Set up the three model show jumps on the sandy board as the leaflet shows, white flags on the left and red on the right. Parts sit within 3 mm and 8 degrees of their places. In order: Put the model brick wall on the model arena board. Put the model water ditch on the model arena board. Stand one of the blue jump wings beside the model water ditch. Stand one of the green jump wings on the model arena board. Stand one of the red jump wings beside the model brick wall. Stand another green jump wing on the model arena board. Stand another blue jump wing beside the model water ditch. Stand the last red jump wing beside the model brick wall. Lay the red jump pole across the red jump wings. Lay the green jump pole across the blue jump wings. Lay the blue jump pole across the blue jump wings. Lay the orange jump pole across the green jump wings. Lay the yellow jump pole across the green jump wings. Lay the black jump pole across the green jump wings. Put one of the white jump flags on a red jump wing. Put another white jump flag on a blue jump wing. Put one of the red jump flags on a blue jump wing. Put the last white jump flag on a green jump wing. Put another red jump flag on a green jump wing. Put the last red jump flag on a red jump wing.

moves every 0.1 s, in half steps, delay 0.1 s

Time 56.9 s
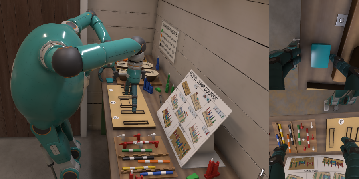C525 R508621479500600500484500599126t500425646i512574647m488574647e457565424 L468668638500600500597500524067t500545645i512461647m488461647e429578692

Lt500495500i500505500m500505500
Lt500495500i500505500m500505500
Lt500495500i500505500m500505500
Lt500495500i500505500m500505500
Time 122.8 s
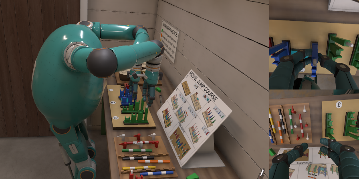C525 R527625489500600500484500599028t500477646i512522646m488522647e482565429 L513649546501600500516500401005t500511645i512490646m488490646e515582620

L500502500502500498500
L496504501503500494500
L496506501503502494500
L498508500
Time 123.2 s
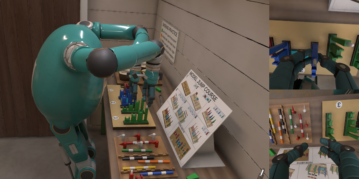C525 R527625489500600500484500599028t500477646i512522646m488522647e482565429 L512650546503600502516501401005t500511645i512490646m488490646e515581619

L498508500502500500500
L494506499
L496504499500500502500
L502506500499500506500
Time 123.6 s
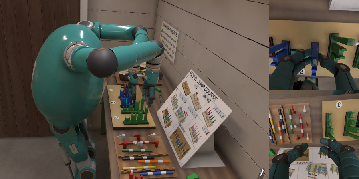C525 R527625489500600500484500599028t500477646i512522646m488522647e482565429 L511651546504600503516503401005t500511645i512490646m488490646e515582618

L506510501497500510500
L506510501497500508500
L504508501499500504500
L502504500500500502500
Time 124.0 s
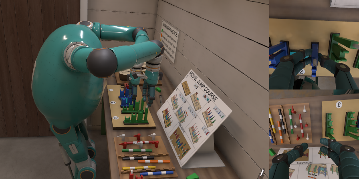C525 R527625489500600500484500599028t500477646i512522646m488522647e482565429 L512653546499600502516502401005t500511645i512490646m488490646e515584619

L500502500
hold
hold
R497494480500514500500 Lt500490496i500508497m500508497
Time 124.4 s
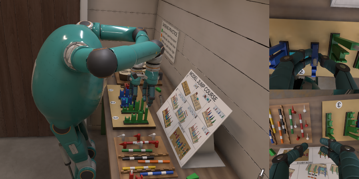C525 R527625489500600500484500599028t500477646i512522646m488522647e482565429 L512653546498600502516502401005t500511645i512490646m488490646e515584619

R494488456500530500500 L500504500t500497499i500502499m500502499
R491494435500550500500 Lt500501500i500499500m500499500
R489506419500568500500 L500506500t500502500i500498500m500498500
R488510415500580500500 Lt500504500i500497500m500497500
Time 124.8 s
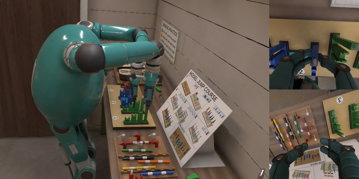C525 R525624478500600500513500599028t500477646i512522646m488522647e473562427 L512654546498600502516502401007t500513645i512488646m488488647e515585619

R489512419500586498500 L500498500t500504500i500496500m500495500
R489512421500588498500 L500476502t500510500i500491500m500491500
R490512425500586500500e454486502 L500448502t500508500
R490512427498586500500 L501422510500498500500
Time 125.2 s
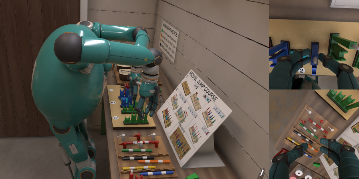C525 R523627460500600501571499571028t500477646i512522646m488522647e458556427 L512650547498600502516502401020t500520645i512482646m488482647e515584619

R490514429498588500500 L504410526500496500500
R490514431500588500500 L513430565500490500500
R491512433500586500500 L518460602500482500500
R491512433498586500500 L517480621500478500500
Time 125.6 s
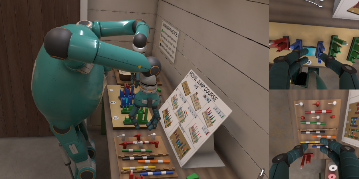C525 R521630444500600501599500511028t500477646i512522646m488522647e451553429 L514634557498600501522502402028t500523645i512478646m488479647e514574627

R490512431498586500500 L511484622502476500500
R490512427500588498500 L500486619502474500500
R490514425500588498500 L488486617500474500500
R489514421498586500500e500502500 L478486616500472500500
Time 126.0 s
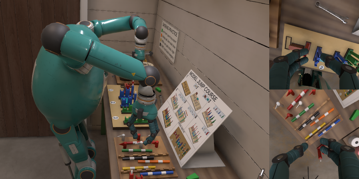C525 R519633429500600501585500447028t500477646i512522646m488522647e448550430 L515631583499600501540501408028t500523645i512478646m488478647e506572653

R489516419498584500500 L470488617502470500500e419482602
R489520423500574500500 L466488616502470500500e405480598
R488520429500564500500 L465484614500472500500e391482590
R491522447498546500500 L468486616500472500500e382486581
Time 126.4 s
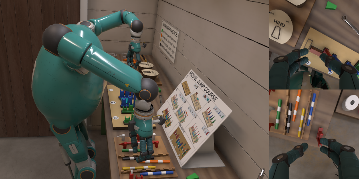C525 R517637412500600501540501408028t500477646i512522646m488522647e449551430 L509628609499600500559501419028t500523645i512478646m488478647e487569677

R495520466498526500500 L470486617500472500500e374486568
R500512484498512498500 L476486618502474500500e372486554
L482486616502476500500e378486537
L485490607500480500500e390486523
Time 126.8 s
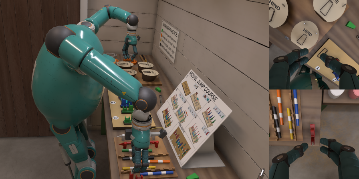C525 R516640405500600500522500402028t500477646i512522646m488522647e451552429 L503624635500600500574500433028t500523645i512478646m488478647e459566693

L489496592500486500500
L495504567502490500500
L498510541502494500500
L499508520
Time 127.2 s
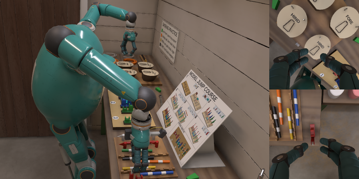C525 R516640405501600500522500403028t500477646i512522646m488522647e451552429 L500624653500600500581500441028t500523645i512478646m488478647e440564696

hold
hold
hold
R499520506
R500542512502500502500
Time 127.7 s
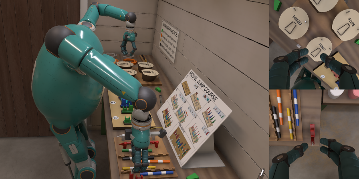C525 R516640405501600500522500403028t500477646i512522646m488522647e451552429 L500625654500600500581500441028t500523645i512478646m488478647e438564696

R499560510
R501568504500500500500
R500556500
R500538500
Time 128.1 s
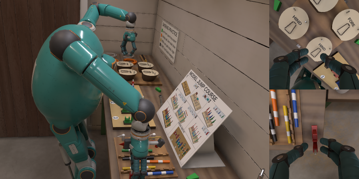C525 R516652407500600501522501403028t500477646i512522646m488522647e455555428 L500625654500600500581500441028t500523645i512478646m488478647e438564696

R498518500
R500506500 L500502500
hold
hold
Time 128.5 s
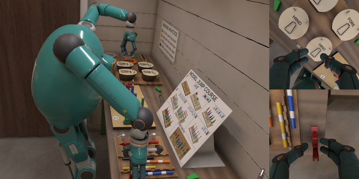C525 R516657407500600500522500403028t500477646i512522646m488522647e457556427 L500625654500600500581500441028t500523645i512478646m488478647e438564696

Rt500505500i500497500m500496500
Ri500496500m500495500
Rt500505500i500496500m500495500
Rt500505500i500496500m500495500
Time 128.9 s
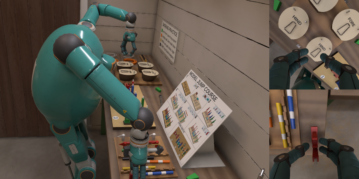C525 R516657407500600500522500403021t500481646i512519646m488519647e457556427 L500625654500600500581500441028t500523645i512478646m488478647e438564696

Rt500505500i500496500m500495500
Rt500505500i500496500m500495500
Rt500505500i500496500m500495500
Rt500505500i500496500m500495500
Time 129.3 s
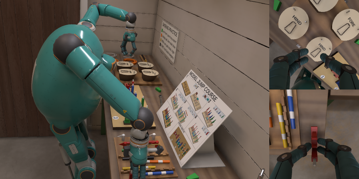C525 R516657407500600500522500403011t500486646i512515646m488513647e457556427 L500625654500600500581500441028t500523645i512478646m488478647e438564696

Rt500505500i500496500m500494500
Rt500503499i500498500m500497499
Rt500508496i500494498m500493497
Rt500514493i500490496m500490495
R500496500500498500500t500515492i500489495m500489494
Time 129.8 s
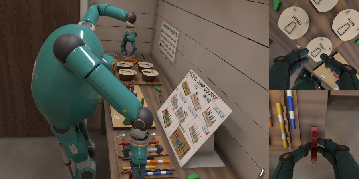C525 R516657407500600500522500403007t500488646i512514647m488511647e457556427 L500625654500600500581500441028t500523645i512478646m488478647e438564696

R500474500500496500500t500513494m500490496
R500446502500494500500t500510496i500491497m500491497
R499418508500484500500
R498396514500474500500
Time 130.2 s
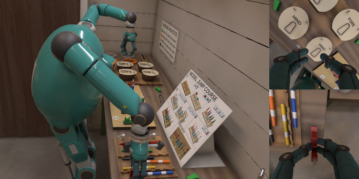C525 R516651407500600500525500403005t500489645i512513646m488511647e455554428 L500625654500600500581500441028t500523645i512478646m488478647e438564696

R498390529500470500500
R498394545500466502500t500512495m500491496
R497412569500464502500t500513494i500490496m500490496e463486511
R496436591502462502500t500514493i500489495m500489495
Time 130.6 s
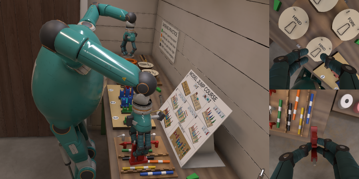C525 R516628413500600500546500411006t500489645i512513647m488510647e446548432 L500625654500600500581500441028t500523645i512478646m488478647e438564696

R494464606502460500500t500515493i500488495m500488495
R494488614500460500500
R494498618500458500500
R496500618502456502500
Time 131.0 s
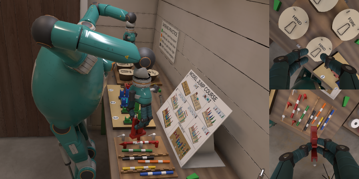C525 R514619436500600499571499429005t500489645i512513646m488510647e440546434 L500625654500600500581500441028t500523645i512478646m488478647e438564696

R498500615502454502500
R500502615502454502500e540524480
R500502615502454500500e558530478
R502500615502454500500e578534479
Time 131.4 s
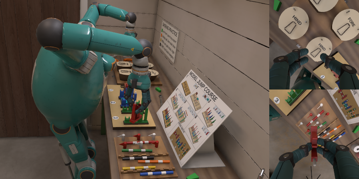C525 R513618461500600499591500458005t500489645i512513646m488510647e446549431 L500625654500600500581500441028t500523645i512478646m488478647e438564696

R502498615502452502500
R504502615502452502500
R506502616502452502500
R506500614502452502500
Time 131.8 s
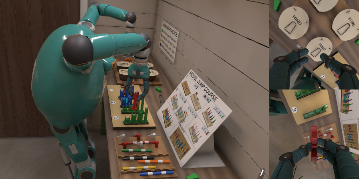C525 R513618487500600499600500493005t500489645i512513646m488510647e468558428 L500625654500600500581500441028t500523645i512478646m488478647e438564696

R506500614502452500500e657564557
R506500614500450500500e648548580
R504500617500450500500
R504500617502452502500
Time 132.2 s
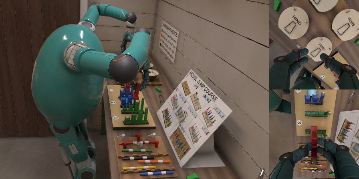C525 R515618511500600499595500530005t500489645i512513646m488510647e503573439 L500625654500600500581500441028t500523645i512478646m488478647e438564696

R502502615502452502500
R498502615502450500500e575494619
R496500616500452500500e559484619
R494498616500454500500e547494621
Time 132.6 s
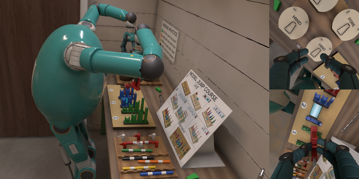C525 R515618537500600499577501563005t500489645i512513646m488510647e525576465 L500625654500600500581500441028t500523645i512478646m488478647e438564696

R492500616502454500500e533482619
R490502615502454500500e522476614
R485500613502456500500e512486615
R482498616502456500500
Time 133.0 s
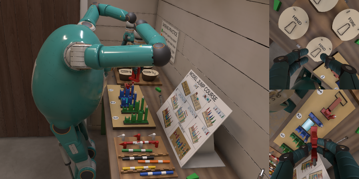C525 R513619563500600499551501586005t500489645i512513646m488510647e533573492 L500625654500600500581500441028t500523645i512478646m488478647e438564696

R478500616502458500500
R475504614502460500500
R475512612502462500500
R476528606502462500500
